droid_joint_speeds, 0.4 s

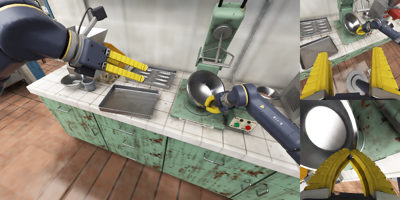R joints 43 44 -40 105 -155 90 -100, 675 -275 72, 52 24 -82, -74 -34 -58, 0. L joints 85 47 -46 143 -129 99 35, 451 109 406, 54 -58 -61, -58 -78 23, 110. Camera 103 9 611, 74 8 -67, 10 -99 0

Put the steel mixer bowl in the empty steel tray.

[0.01, -0.01, 0.02, -0.02, 0.03, -0.04, -0.02, 1.00, 0.00, 0.00, 0.00, 0.00, 0.00, 0.00, 0.00, 0.00]
